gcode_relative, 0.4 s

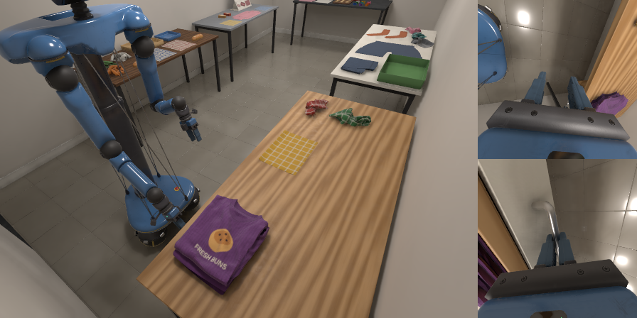R 650 -241 718, 65 2 -76, -76 -2 -65, 12. L 421 154 930, 37 -1 -93, 93 0 37, 45. Base. Camera 1275 -601 1798, -43 59 -68, 83 56 -4

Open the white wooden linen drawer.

T1 G91 G1 X-41.8 Y-0.6 Z0.1 A0.0 B0.0 C0.0 S6.0
M100 (base) -0.4 0.0 0.0
